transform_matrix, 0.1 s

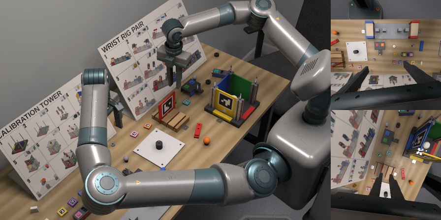R 633 18 192, -1 -1 -100, -95 -31 1, 24. L 541 421 258, 0 0 -100, -29 96 0, 128. Base. Camera -248 848 1275, 53 -46 -71, -68 -73 -3
right matrix: 0.308 -0.951 -0.009 0.633 -0.951 -0.308 -0.008 0.018 0.005 0.011 -1.000 0.192; gripper: 0.024
left matrix: -0.958 -0.287 -0.002 0.541 -0.287 0.958 0.000 0.421 0.002 0.001 -1.000 0.258; gripper: 0.128
base: 0.000 0.000 0.000

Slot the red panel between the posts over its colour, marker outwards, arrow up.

right matrix: 0.146 -0.989 0.005 0.648 -0.989 -0.146 -0.004 0.050 0.005 -0.005 -1.000 0.171
left matrix: -0.958 -0.287 -0.002 0.541 -0.287 0.958 -0.001 0.420 0.003 -0.001 -1.000 0.258
